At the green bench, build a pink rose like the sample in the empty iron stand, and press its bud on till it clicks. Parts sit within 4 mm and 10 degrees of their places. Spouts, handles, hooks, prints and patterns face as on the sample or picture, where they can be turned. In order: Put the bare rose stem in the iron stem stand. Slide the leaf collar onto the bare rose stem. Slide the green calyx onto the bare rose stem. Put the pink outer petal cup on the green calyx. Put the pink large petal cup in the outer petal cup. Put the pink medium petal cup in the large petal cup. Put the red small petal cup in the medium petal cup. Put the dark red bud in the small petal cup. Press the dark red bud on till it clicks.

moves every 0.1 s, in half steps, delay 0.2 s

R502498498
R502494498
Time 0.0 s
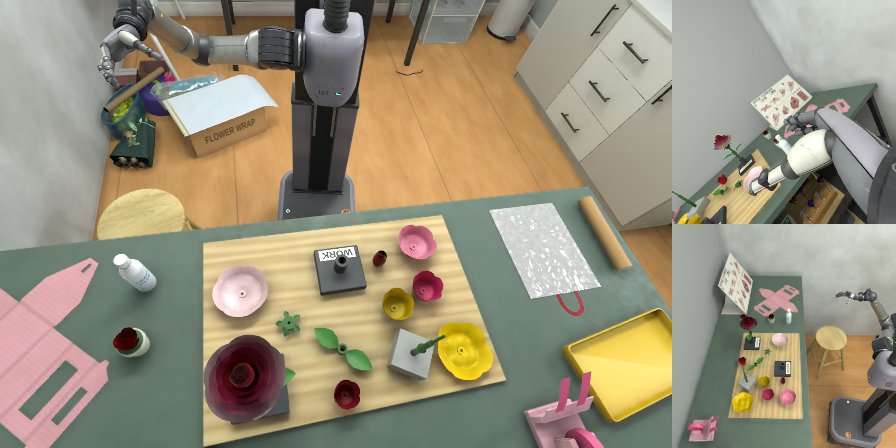C560 R409618407568510428427502431081t513490603i518589604m503590605r489590602e412671501

R502482498e500484500
R502464498e500466500
R502446498e498450498
R504438499e497444495
R504438499e496444497
R502448498e500450500
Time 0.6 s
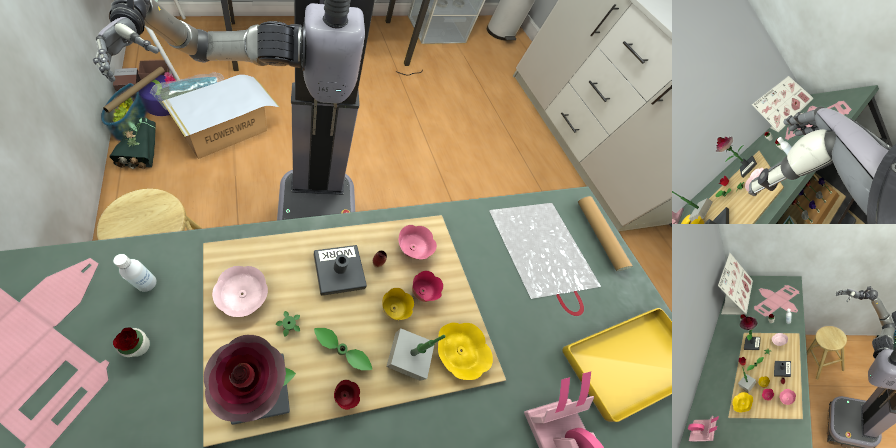C560 R409612407569510428427502431081t513490603i518589604m503590605r489590602e412664501

R502448498e500450500
R502448498e500450500
R502450498e500450500
R502456498e504454503
R502470498e507464507
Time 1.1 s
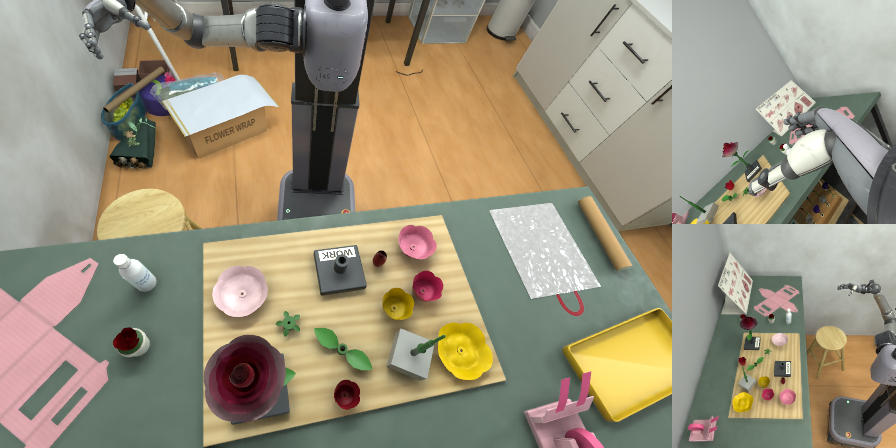C560 R409601407568510428427502431081t513490603i518589604m503590605r489590602e412655501

hold
hold
hold
R502498498
hold
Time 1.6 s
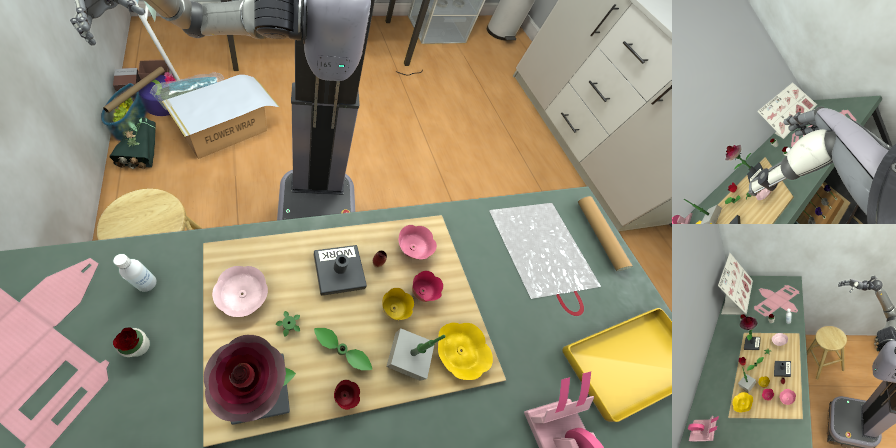C560 R409595407568510428427502431081t513490603i518589604m503590605r489590602e413648502

hold
B503499502
B514498507
B528495514
B542493521
B552492527
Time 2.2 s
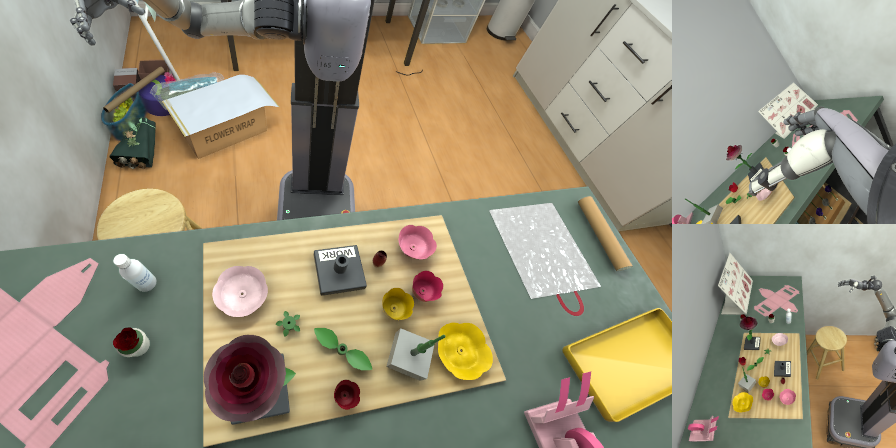C560 R409594404569509429428502430081t513490603i518589604m503590605r489590602e411648494

B558492530
B559491530
B556491529
B548493526
B537495520
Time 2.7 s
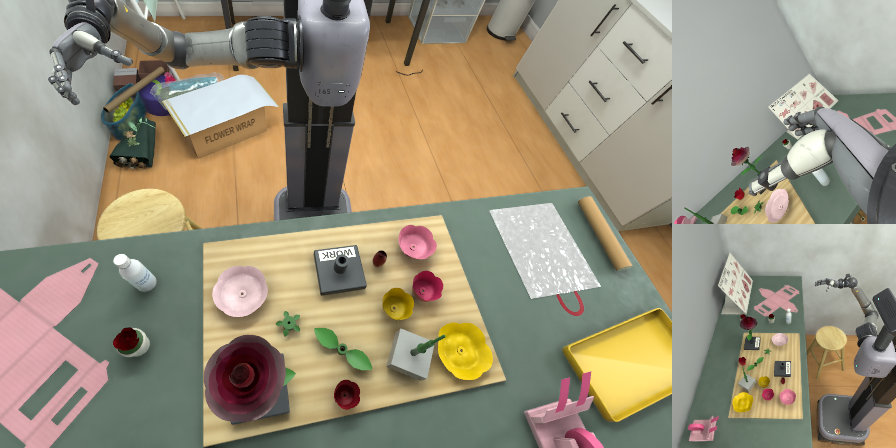C560 R416595362576510436436502423081t513490603i518589604m503590605r489590602e409648453

B524496513
R504494512 B510498505
hold
hold
hold
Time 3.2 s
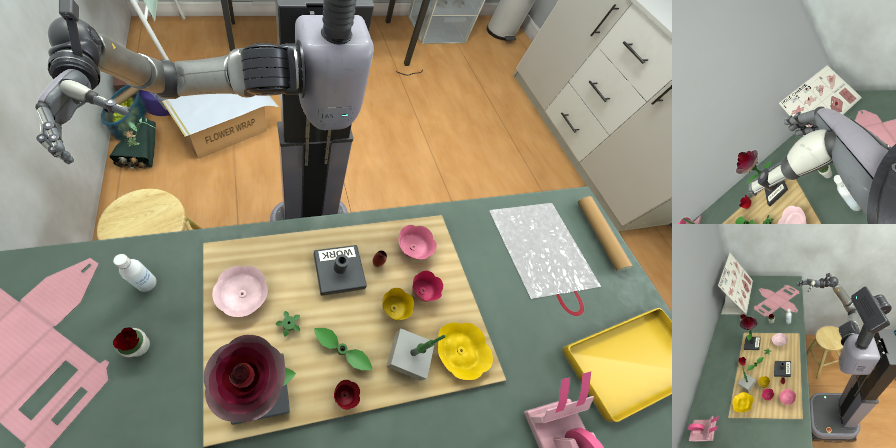C560 R421595342580510441440503420081t513490603i518589604m503590605r489590602e409648437

hold
hold
hold
hold
hold
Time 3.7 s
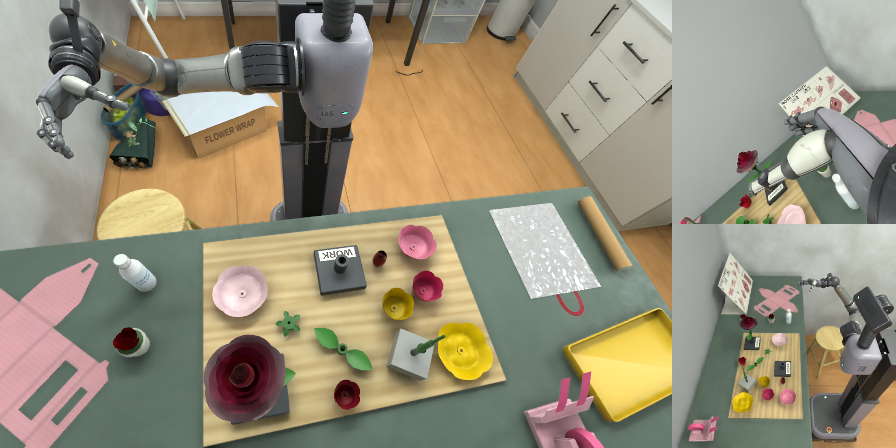C560 R421595343580510440440502420081t513490603i518589604m503590605r489590602e409648437

hold
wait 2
Ri501500500r500493501
Rm501500500r500468497
Ri502500500m502500500r501447475
Rr502455458
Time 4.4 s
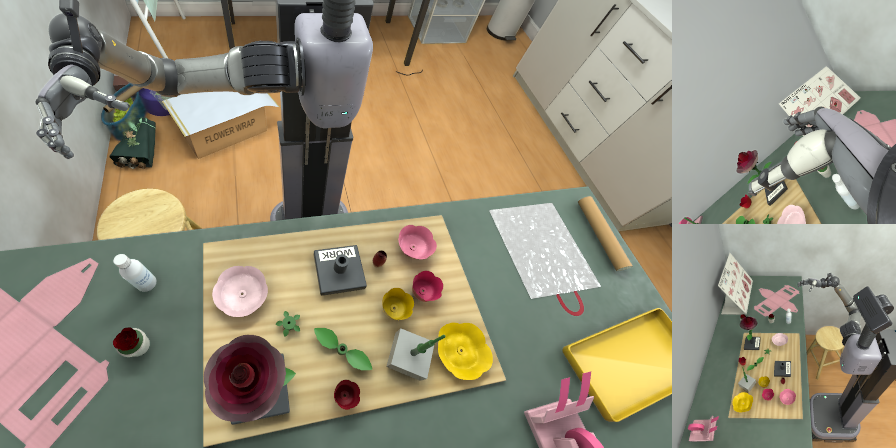C560 R421595344580510440440502420081t513490603i518589604m503590605r489585603e409648437

Rr501477462
Rr501495479
hold
Rr501500495
R510500497t500508501i500489501m500492500r500501496
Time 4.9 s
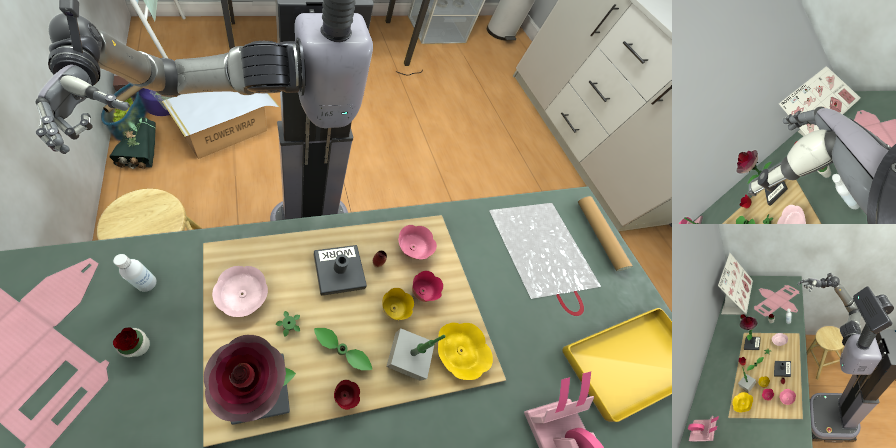C560 R421595343580510440440502420081t513489603i520589604m505590605r491533560e409648437

R520500492500498500500t500512501i500485501m500488500
R541504480t500512501i500487500m500488500
R565506465500496500500t500512500i500489500m500488500
R588508454498494499500t500512500i500488500m500488500
R606510446498492499500t500512500i500489500m500488500
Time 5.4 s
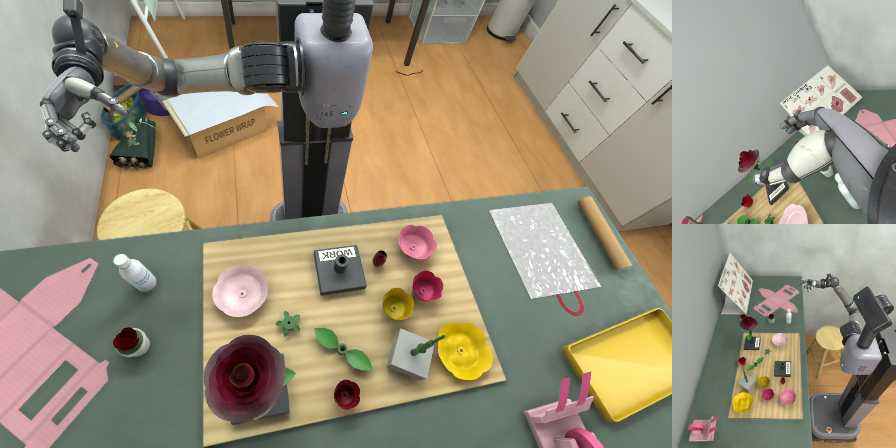C560 R424595342580509441441502420064t513500605i520575605m505579605r491534555e409648437

R615512443499490497500t500510500i500495500m500493500
R620512440499490497500t500503500i500497500m500495500
R620512440499490497500t500503500m500496500
R620512440498490499500t500503499i500497499m500497499
R618512441498490499500t501513498i499493499m500494498r500500498
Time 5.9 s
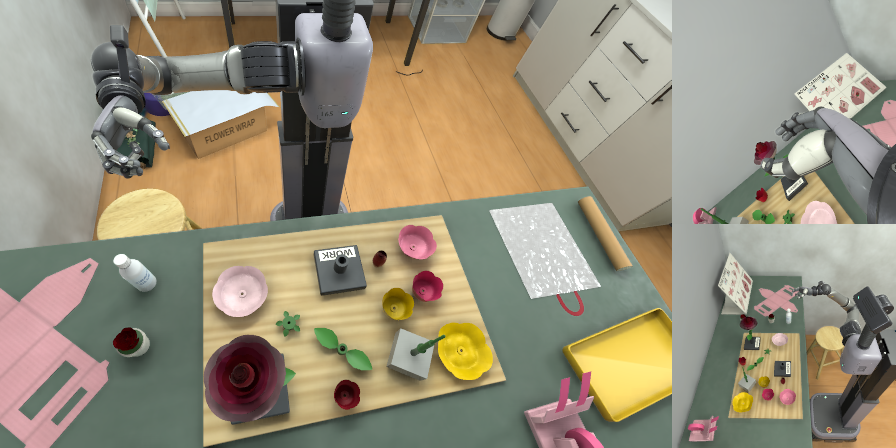C560 R448598330584508446446502416036t513515605i520562605m505564605r491534555e405640428

R618512441499492497500t500503500i500498500m500498500r500499500
R620514442499492497500t500498501i500502501m500501501r500500501
R620518442499492497500r500500501
R617524443499490497500
R613534444499490497500
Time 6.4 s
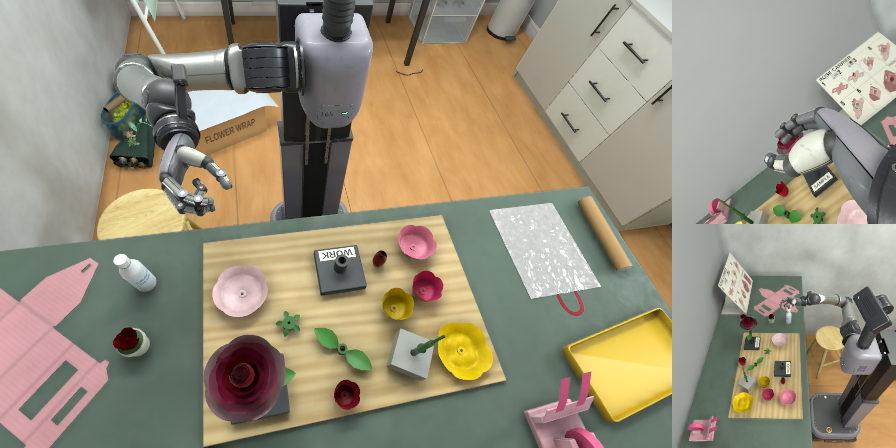C560 R473601317587506452452502412028t513519605i520560605m505561605r491534555e404627410

R610544445499490497500
R605558448498492499500
R600570450496492499500
R594580454497492497500e547504413
R587586458497490497500
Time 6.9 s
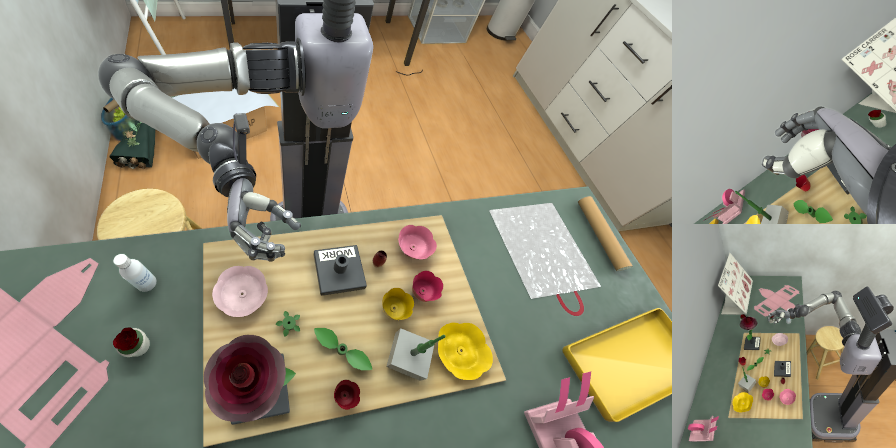C560 R497610305591505458458502409031t513518605i520561606m505561605r491534555e412616390

R581592461499490497500
R579594462499490497500
R579596462499492497500
R579598462499492497500
R579598462498492499500
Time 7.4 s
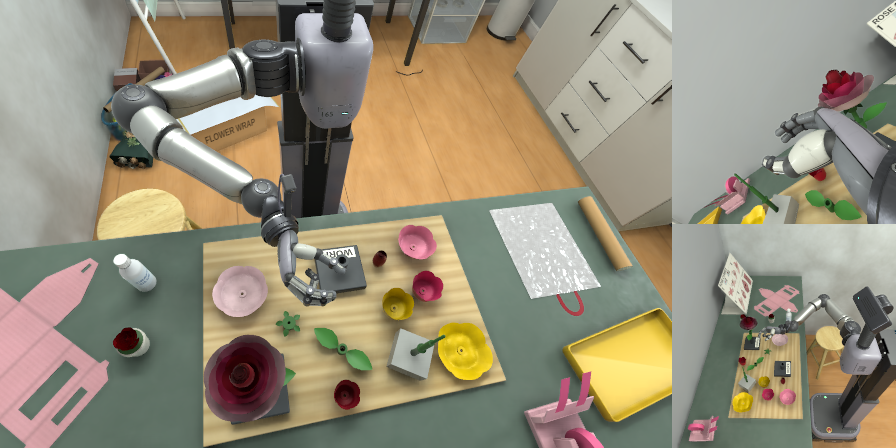C560 R515629296594503465465501406031t513518605i520561606m505561605r491534555e423623373

R578598464498492499500
R578596464498492499500
R576594465498492499500
R573588466499492497500
R560572472499494497500
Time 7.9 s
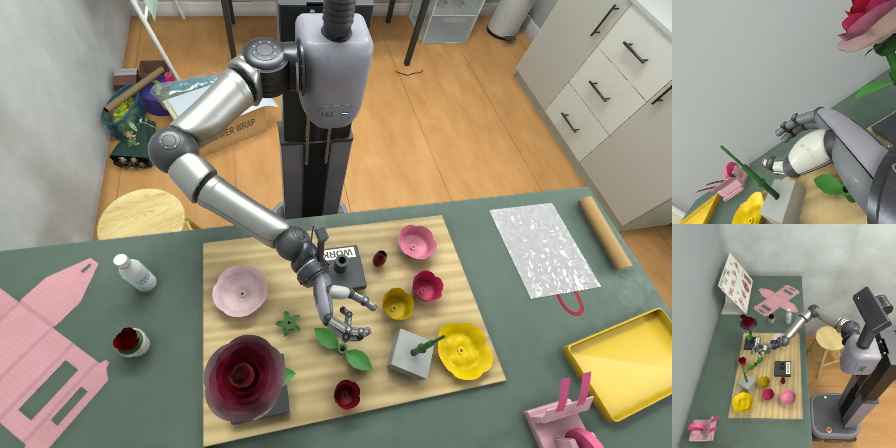C560 R532651287596501471471500404031t513518605i520561606m505561605r491534555e439637362

R543552481498496499500e551552492
R525530490
R512516496500498500500
R506504500
hold
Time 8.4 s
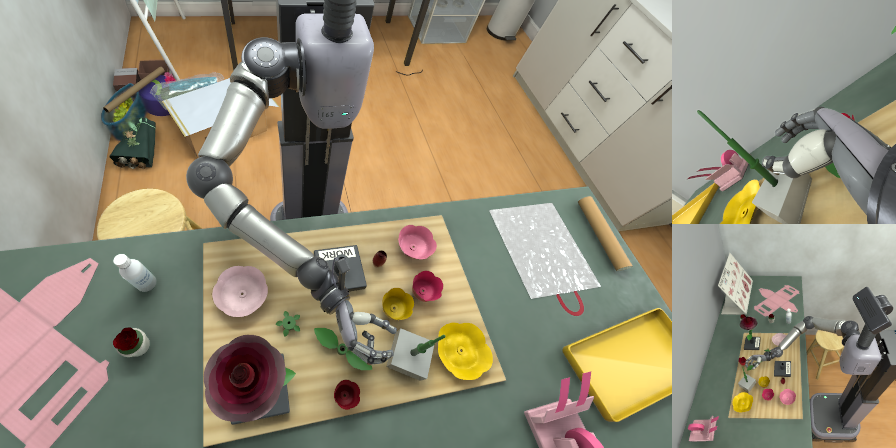C560 R542664282597500475475500403031t513518605i520561606m505561605r491534555e450647360

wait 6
R503498503
hold
hold
hold
R511494504
R522492503
R538486500499500502500
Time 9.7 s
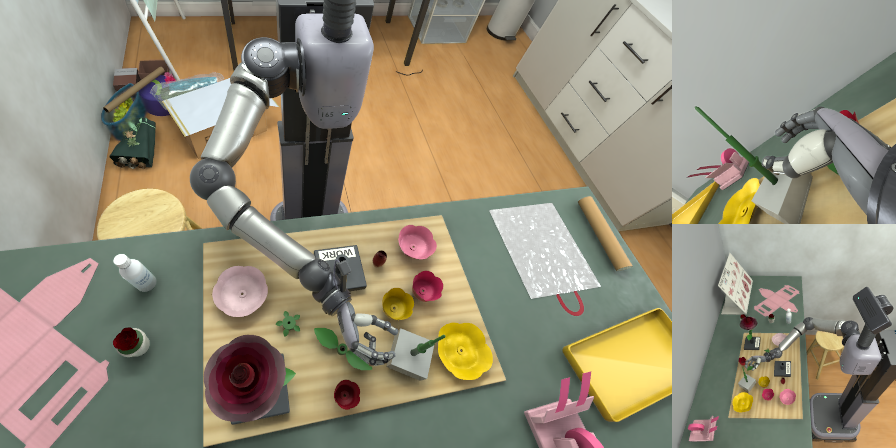C560 R542664282597500475475500403031t513518605i520561606m505561605r491534555e450647360

R549486498
R550486496
R546490497
R539492497
R535496495
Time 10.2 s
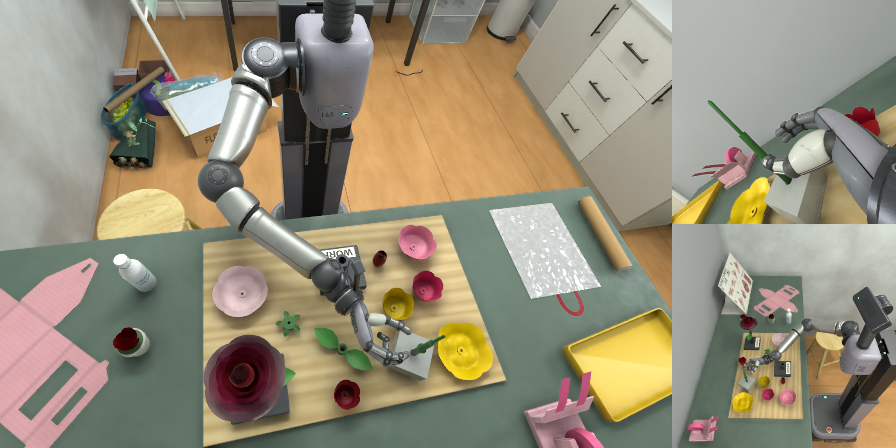C560 R551662282597500475475500403031t513518605i520561606m505561605r491534555e457645357

R531498496
R527498497
R518498498
hold
hold
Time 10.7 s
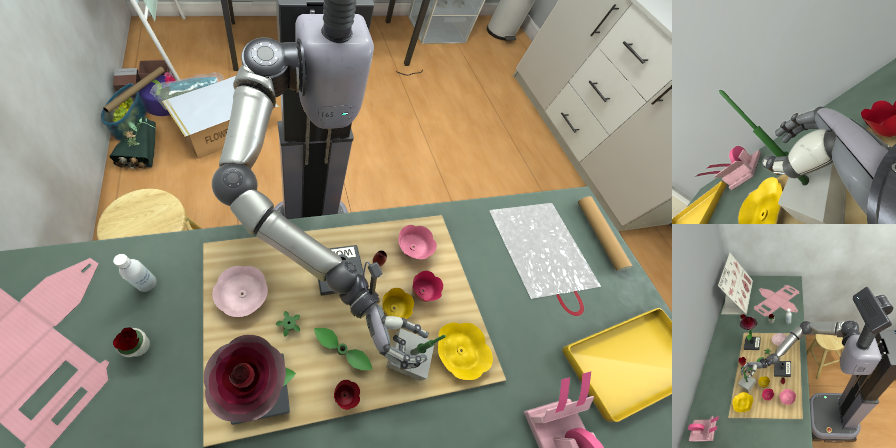C560 R557661280597500475475500403031t513518605i520561606m505561605r491534555e463645356

Rt500506500i500495500m500496500
Rt500507500i500494500m500495500
Rt500507500i500493500m500495500
Rt500506500i500493500m500495500
Rt500505500i500493500m500495500
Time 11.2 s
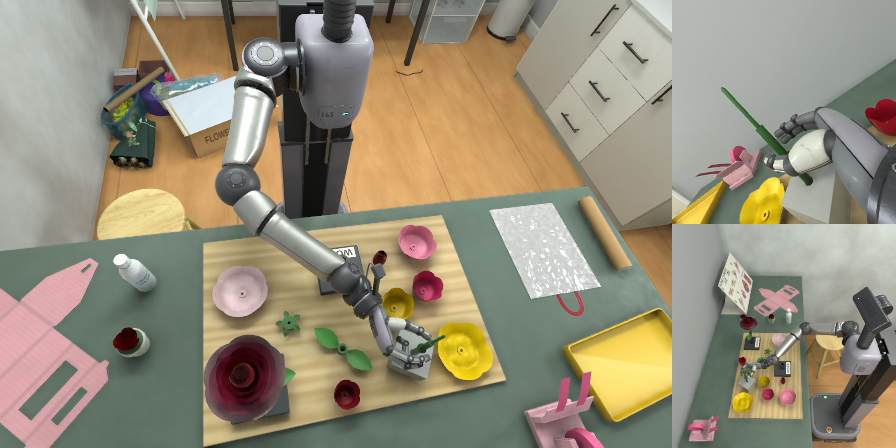C560 R558661280597500475475500403024t513521605i520557606m505558605r491534555e464645356

Rt500506500i500493500m500495500
Rt500506500i500493500m500495500
Rt500506500i500493500m500495500
Rt500501499i500498499m500494500
Rm500494500
